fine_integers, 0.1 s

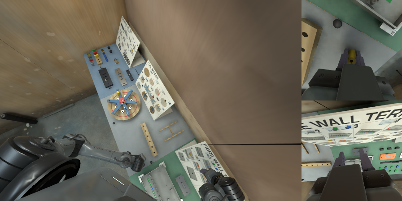R 220 -324 227, 0 0 -100, -50 -87 0, 46. L 83 48 18, 0 0 -100, -96 29 0, 23. Base. Head 29 68. Camera 210 28 968, 33 18 -93, 48 -88 0
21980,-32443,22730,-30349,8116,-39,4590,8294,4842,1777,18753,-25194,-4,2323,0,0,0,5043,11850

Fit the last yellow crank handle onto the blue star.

21999,-32449,22743,-30349,8116,-39,4590,9709,4776,3813,18750,-25196,2,0,1,2,0,5019,11849
